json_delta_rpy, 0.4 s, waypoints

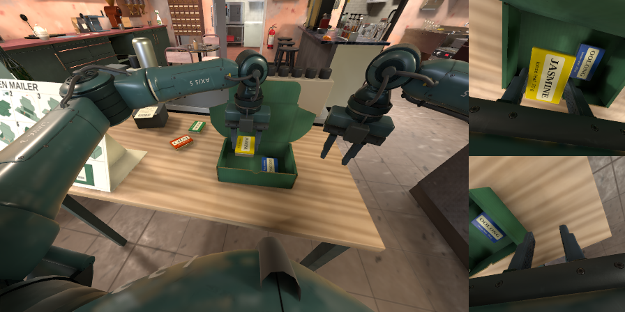R 453 -181 131, 1 2 -100, -28 -96 -2, 40. L 476 57 111, -1 1 -100, 6 -100 -1, 54. Base. Head 11 43. Camera 111 17 409, 72 14 -68, 20 -98 0

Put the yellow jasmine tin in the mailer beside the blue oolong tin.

{"right": {"position": {"x": 0.1, "y": -0.3, "z": -0.2}}, "left": {"position": {"x": 3.2, "y": 0.8, "z": -34.0}, "rotation": {"roll": 0.0, "pitch": 0.0, "yaw": 0.1}, "grip": 0.45}}
